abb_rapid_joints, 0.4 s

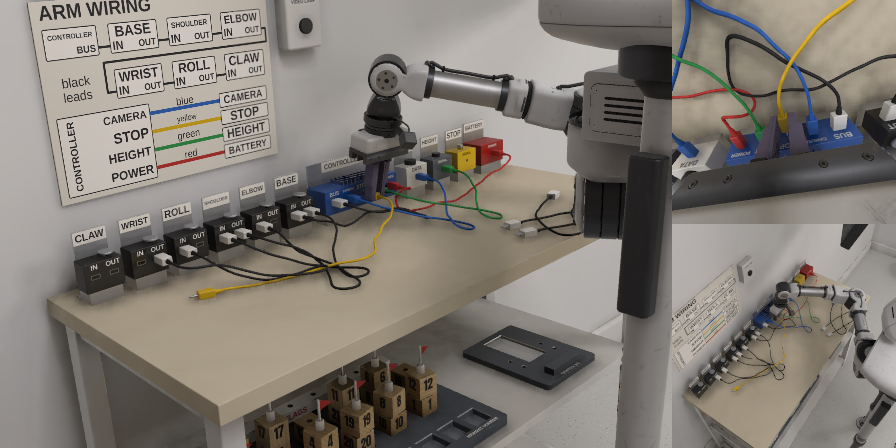R joints 60 94 -76 101 90 -94 41, 774 -79 52, 19 1 -98, -1 100 1, 13. Torso joints 433. Base. Camera -255 920 460, 72 -63 -31, -67 -74 -6
MoveAbsJ [60.0,94.3,-76.3,101.4,90.0,-93.8,41.1], vmax, fine, tool0;
g_MoveTo 12.9;
Set_torso [433.1];
Set_base [0.0,0.0,0.0];

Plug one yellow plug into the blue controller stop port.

MoveAbsJ [58.1,94.3,-76.7,98.1,89.3,-93.6,39.7], vmax, fine, tool0;
g_MoveTo 0.0;
